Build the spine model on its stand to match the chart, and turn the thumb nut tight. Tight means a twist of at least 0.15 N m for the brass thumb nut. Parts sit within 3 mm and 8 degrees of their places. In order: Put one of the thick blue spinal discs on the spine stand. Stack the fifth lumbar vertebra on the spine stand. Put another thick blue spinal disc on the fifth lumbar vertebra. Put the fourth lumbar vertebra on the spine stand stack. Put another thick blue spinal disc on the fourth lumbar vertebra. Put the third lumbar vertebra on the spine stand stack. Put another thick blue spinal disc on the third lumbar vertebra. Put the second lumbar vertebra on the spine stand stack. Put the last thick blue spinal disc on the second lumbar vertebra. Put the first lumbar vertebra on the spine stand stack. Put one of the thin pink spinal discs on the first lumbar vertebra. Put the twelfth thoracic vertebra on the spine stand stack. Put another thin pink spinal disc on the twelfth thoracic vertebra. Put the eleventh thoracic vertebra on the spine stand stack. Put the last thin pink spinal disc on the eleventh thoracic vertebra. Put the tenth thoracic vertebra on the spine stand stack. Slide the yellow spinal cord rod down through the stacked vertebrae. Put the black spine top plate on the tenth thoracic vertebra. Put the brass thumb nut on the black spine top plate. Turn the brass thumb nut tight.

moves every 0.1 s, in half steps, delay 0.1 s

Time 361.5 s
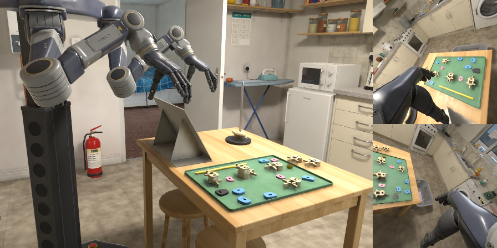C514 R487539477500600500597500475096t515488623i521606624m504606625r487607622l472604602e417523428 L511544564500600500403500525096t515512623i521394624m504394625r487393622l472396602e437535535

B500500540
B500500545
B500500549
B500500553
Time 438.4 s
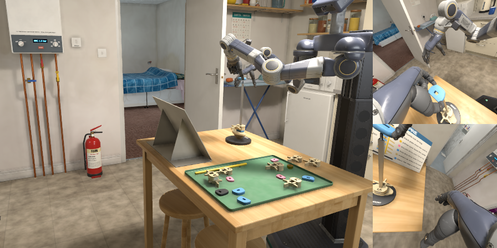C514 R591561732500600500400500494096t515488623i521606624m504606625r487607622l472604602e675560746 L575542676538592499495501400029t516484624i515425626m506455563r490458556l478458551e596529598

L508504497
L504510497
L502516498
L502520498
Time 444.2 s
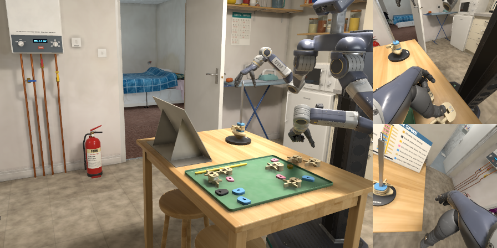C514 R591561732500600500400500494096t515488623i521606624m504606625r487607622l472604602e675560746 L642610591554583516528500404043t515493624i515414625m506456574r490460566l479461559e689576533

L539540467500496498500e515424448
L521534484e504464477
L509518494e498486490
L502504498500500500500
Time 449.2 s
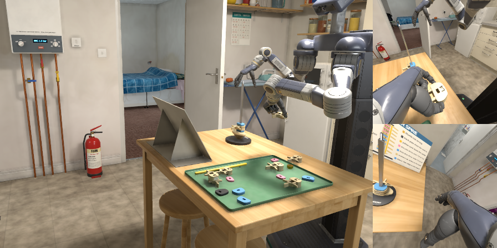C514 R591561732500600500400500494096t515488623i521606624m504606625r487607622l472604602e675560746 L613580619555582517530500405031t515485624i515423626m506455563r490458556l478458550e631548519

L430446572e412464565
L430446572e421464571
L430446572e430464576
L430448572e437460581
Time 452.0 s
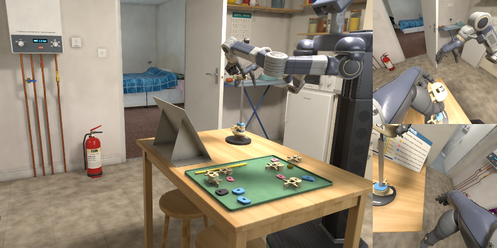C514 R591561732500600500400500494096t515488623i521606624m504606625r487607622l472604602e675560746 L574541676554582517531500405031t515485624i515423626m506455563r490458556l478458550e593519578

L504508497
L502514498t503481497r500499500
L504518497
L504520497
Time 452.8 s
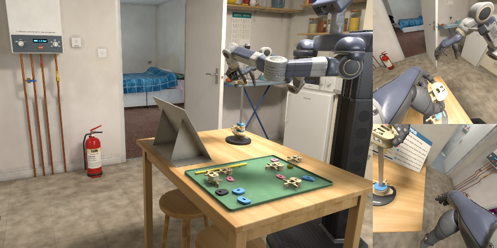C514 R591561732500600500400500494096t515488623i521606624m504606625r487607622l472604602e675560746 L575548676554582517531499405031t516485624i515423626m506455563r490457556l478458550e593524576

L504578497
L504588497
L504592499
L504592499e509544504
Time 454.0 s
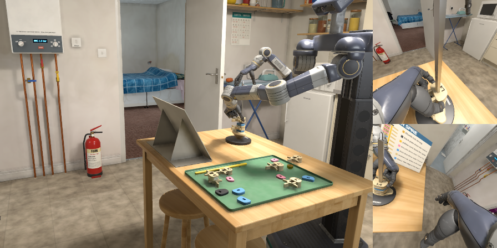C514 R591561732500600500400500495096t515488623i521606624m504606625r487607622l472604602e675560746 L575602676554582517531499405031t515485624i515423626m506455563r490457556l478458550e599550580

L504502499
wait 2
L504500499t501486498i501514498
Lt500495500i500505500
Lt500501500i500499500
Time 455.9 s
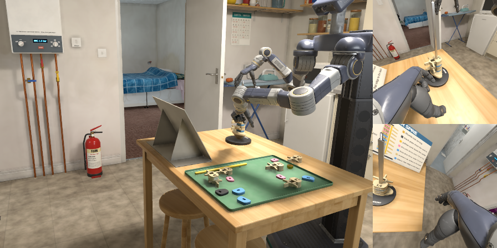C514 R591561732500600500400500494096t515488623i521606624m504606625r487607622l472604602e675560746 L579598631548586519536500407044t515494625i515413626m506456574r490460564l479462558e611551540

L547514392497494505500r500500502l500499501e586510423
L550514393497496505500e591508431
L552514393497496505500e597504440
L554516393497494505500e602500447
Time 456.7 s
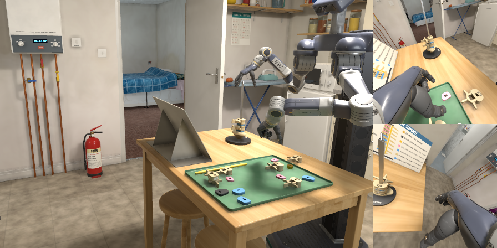C514 R591561732500600500400500494096t515488623i521606624m504606625r487607622l472604602e675560746 L602605584538590520545500411044t515493625i515413626m506456574r490460566l479461560e655554512

L557520398497496505500e601488494
L557522400497496505500e592488502
L559526400497496505500e585488507
L557528402496496503500
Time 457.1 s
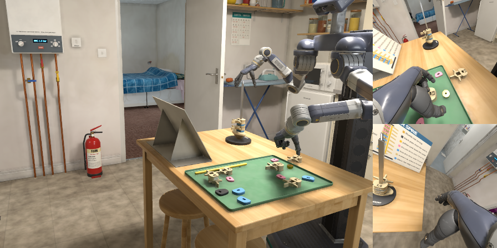C514 R591561732500600500400500494096t515488623i521606624m504606625r487607622l472604602e675560746 L614610561533592520549501413044t515493625i515413626m506456574r490460566l479461560e678552511

L553530413496496503500
L546532427
L533532449
L519528470498500500500
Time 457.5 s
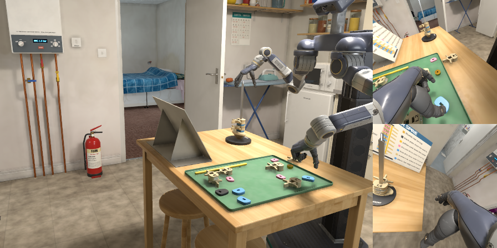C514 R591561732500600500400500494096t515488623i521606624m504606625r487607622l472604602e674560746 L625617543531593519551501414044t515493625i515413626m506456574r490460566l479461560e692551514

L508516486
hold
hold
hold
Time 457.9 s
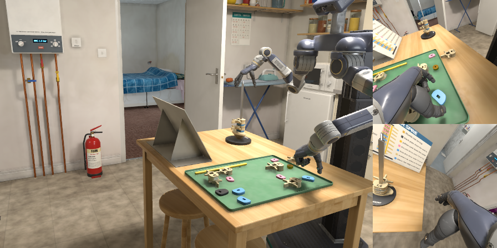C514 R591561732500600500400500494096t515488623i521606624m504606625r487607622l472604602e675560746 L626620541531593518551500414044t515493625i515413626m506456574r490460566l479461560e693552515

hold
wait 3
L498516502t500499500e494502499
L496536503t500493500i500506500m500500499r500500499l500500499e488512502
L498540502502500500500t500499500i500500499m500501500r500501500l500501500e489518504
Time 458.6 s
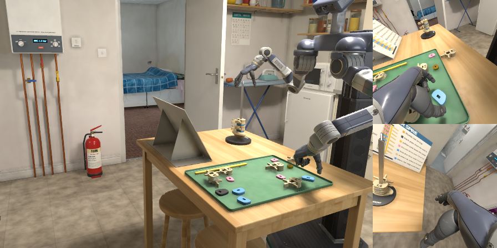C514 R591561732500600500400500494096t515488623i521606624m504606625r487607622l472604602e675560746 L626621541531593518551500414044t515493625i515413626m506456574r490460566l479461560e693552515

L500536502t500492500i500507500m500500499r500500499l500500499e491518506
L500526502t500501500i500499500m500500501r500500501l500500501e495512505
L502518502i500499500
L502508500
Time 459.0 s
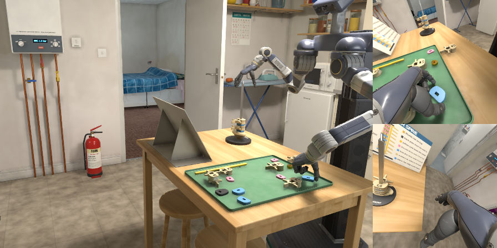C514 R591561732500600500400500494096t515488623i521606624m504606625r487607622l472604602e675560746 L625629541531593519551501414035t515488625i515418626m506456573r490460565l479461559e690556516

hold
Lt500501500
hold
L502500500
L502502500
L502504500
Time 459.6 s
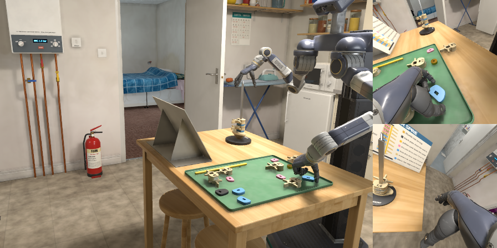C514 R591561732500600500400500494096t515488623i521606624m504606625r487607622l472604602e675560746 L625630541531593519551500414040t515491625i515415625m506456574r490460566l478461560e690556516

hold
hold
L502500500t500498500i500504500
L502498500t500496500i500505500
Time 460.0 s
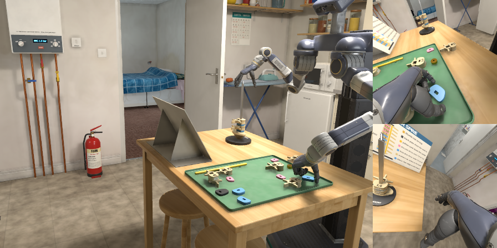C514 R591561732500600500400500494096t515488623i521606624m504606625r487607622l472604602e675560746 L625631541531593519551500414040t515491625i515415625m506456574r490460566l478461560e690556516

L502496502i500505500
Lt500496500i500505500
Lt500497500i500505500
Lt500497500i500505500
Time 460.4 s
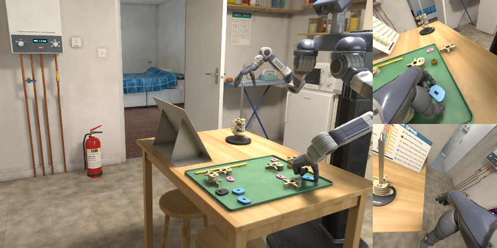C514 R591561732500600500400500494096t515488623i521606624m504606625r487607622l472604602e674560746 L626630541531593519551500414034t515487625i515421625m506456574r490460566l478461560e690556517

Lt500496500i500505500
Lt499500500i500501500
Lt500495499i501505499m500500499r500500499l500500499
Lt500491499i501509499m500500497r500500497l501500497
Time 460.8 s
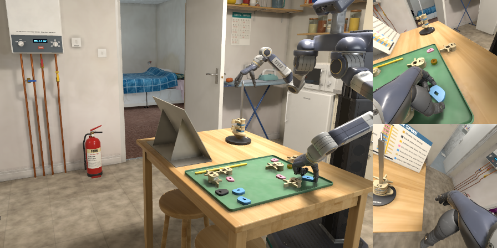C514 R591561732500600500400500494096t515488623i521606624m504606625r487607622l472604602e675560746 L626630541531593519551500414031t515486625i515424626m506456574r490460566l478461560e690556517

Lt501488498i501511498
Lm500500497r500500497
Lt501487498i501512498m500500497r500500497l501500497
L502496500m500500497
L500478500m500500497r500500497
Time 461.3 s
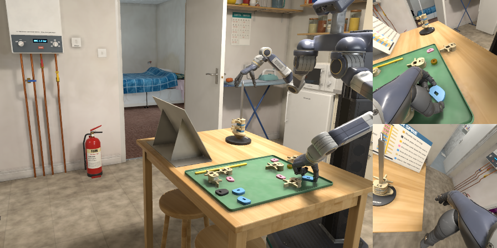C514 R591561732500600500400500494096t515488623i521606624m504606625r487607622l472604602e675560746 L626630541531593519551500414028t515484624i515426625m506456570r490460562l479461557e690556517

L499454504m500500497r500500497l500500498
L492430522e506470487
L481416542500504500500m500500497r500499497l500500498e494466481
L472414560500508500500e478474480
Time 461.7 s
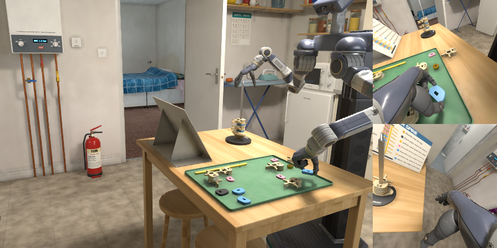C514 R591561732500600500400500494096t515488623i521606624m504606625r487607622l472604602e675560746 L624621543531593519551500414028t515484624i515426625m506456567r490460559l479461554e692552515

L465418575500508500500m500500497l500499498e462482481
L460424584500510500500e445486479
L459430589500510500500m500499498r499499499e429488480
L458436591502510500500e416486483
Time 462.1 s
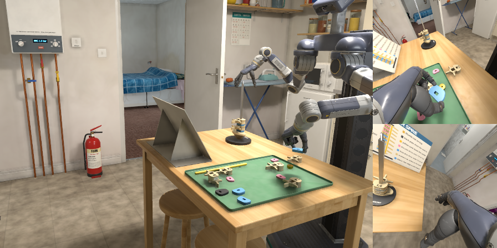C514 R591561732500600500400500495096t515488623i521606624m504606625r487607622l472604602e675560746 L617603559532593516545500411028t515484624i515426625m506456564r490459557l479460552e683548510

L458438593502512500500l500499500e404486487
L458440595502512502500r500498499e392486497
L458442595500512502500e389482504
L459444597500512502500e383478515
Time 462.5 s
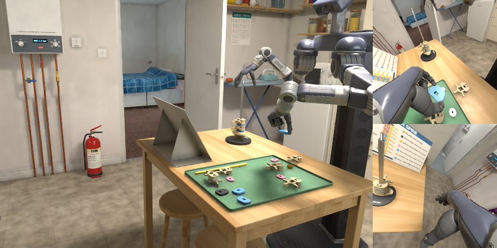C514 R591561732500600500400500494096t515488623i521606624m504606625r487607622l472604602e675560746 L607589579534593513536500407029t515484624i515426625m506455563r490458556l478459551e662544507

L457446597502514500500e377476528
L457448597502514500500e378474543
L457448597500512500500e384470554
L457448599500512502500e390468565
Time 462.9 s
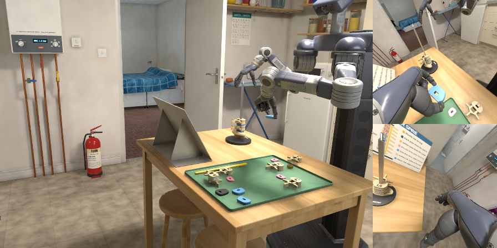C514 R591561732500600500400500494096t515488623i521606624m504606625r487607622l472604602e675560746 L597577601535593510526500404029t515484624i515426625m506455563r490457556l478459551e634538514

L459448599502514502500e398468576
L459450599502514502500e408468584
L459452599500514500500e417468592
L459452599500512500500e425466603
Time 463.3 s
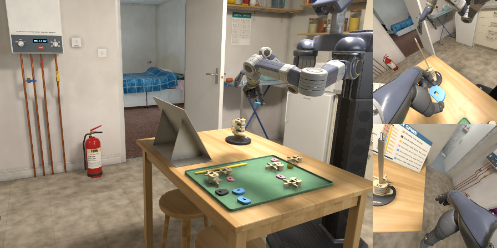C514 R591561732500600500400500495096t515488623i521606624m504606625r487607622l472604602e675560746 L587565623536593506516500401029t515484624i515426625m506455563r490457556l478459551e611530530

L459452601502512502500e439464603
L461452601502512502500
L461452601500512502500
L463454600500510502500e470462627
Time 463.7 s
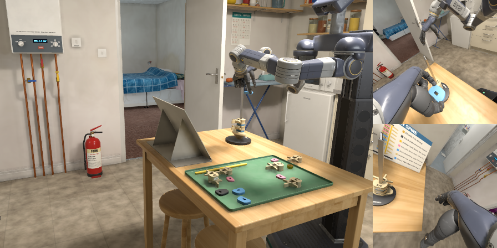C514 R591561732500600500400500495096t515488623i521606624m504606625r487607622l472604602e675560746 L577555646536593503506500400029t515484624i515426625m506455563r490457556l478459551e597523554

L465454600500510500500e487460630
L469456595500508500500
L477462584500506502500
L493474560500504502500
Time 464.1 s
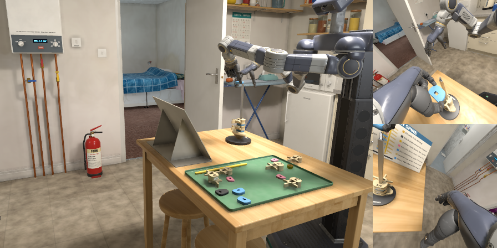C514 R591561732500600500400500495096t515488623i521606624m504606625r487607622l472604602e675560746 L569545668537593499498500400029t515484624i515426625m506455563r490457556l478459551e593514584

L506486535
L506492513502500502500
hold
hold
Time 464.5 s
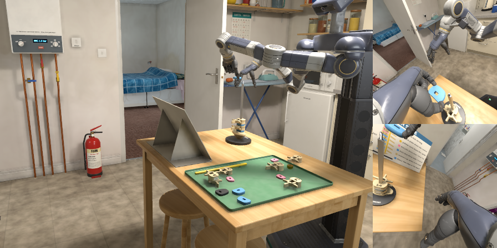C514 R591561733500600500400500494096t515488623i521606624m504606625r487607622l472604602e675560746 L568541678536593499496500400029t515484624i515426625m506455563r490457556l478459551e595511597

hold
hold
hold
L505500495
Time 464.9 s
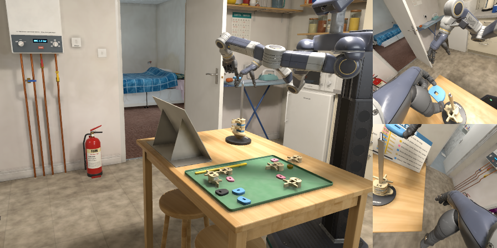C514 R591561732500600500400500494096t515488623i521606624m504606625r487607622l472604602e675560746 L568541678536593499496501400029t515484624i515426625m506455563r490457556l478459551e595511597

hold
L505498495
hold
hold
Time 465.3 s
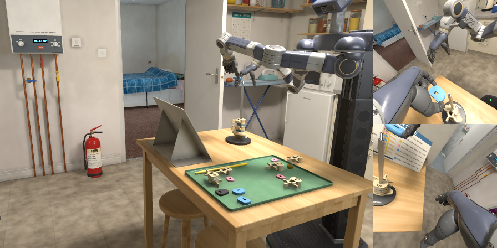C514 R591561732500600500400500494096t515488623i521606624m504606625r487607622l472604602e675560746 L568541678536593499496501400029t515484624i515426625m506455563r490457556l478459551e595512596

hold
L517502495
L533504490502502498500
L537502489e494508467
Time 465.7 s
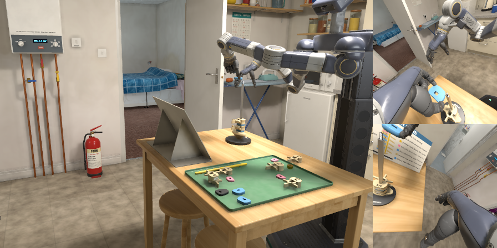C514 R591561733500600500400500494096t515488623i521606624m504606625r487607622l472604602e675560746 L570541678536593499496501400029t515484624i515426625m506455563r490457556l478459551e595512594

L533502490502502498500e495504474
L523502494
L514502497
L506506499
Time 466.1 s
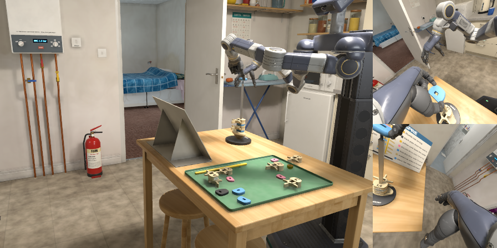C514 R591561732500600500400500494096t515488623i521606624m504606625r487607622l472604602e675560746 L576542676537593500494502400029t515484624i515426625m506455563r490457556l478459551e593514588

L504510497
L504516497
L502520498
L501522496
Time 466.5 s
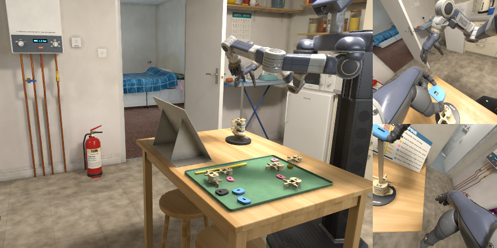C514 R591561732500600500400500495096t515488623i521606624m504606625r487607622l472604602e675560746 L576545676538593500494502400029t515484624i515426625m506455563r490457556l478459551e593515587

L504526497
L504540497
L502556498e499526496
L502576498e500536498
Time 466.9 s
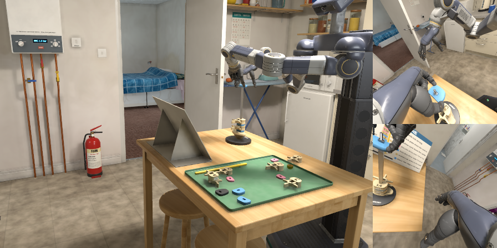C514 R591561732500600500400500494096t515488623i521606624m504606625r487607622l472604602e675560746 L576553676538593499495502400029t515484624i515426625m506455563r490457556l478459551e593520586

L502592498e503548495
L504598497e504552499
L504600497e507552503
L502600498t502488499e509548506
